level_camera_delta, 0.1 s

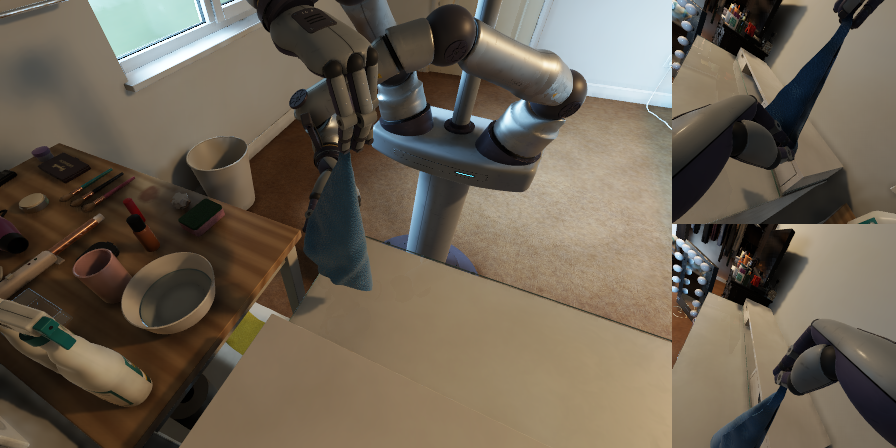R 21 220 357, 23 95 -21, 52 -30 -80, 0, tips 15 45 136, 22 52 137, 5 54 139, -12 52 134. L -60 426 398, -53 31 -79, -83 1 56, 0, tips 16 -44 137, 23 -55 138, 5 -52 138, -12 -52 134. Camera 1358, -3 73 69, 100 5 0

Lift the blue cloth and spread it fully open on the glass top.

R498503498501510483500t505529487i498483492m500489494r499501500 L503500511495517493500t504467485i498519492m500509495r499499500
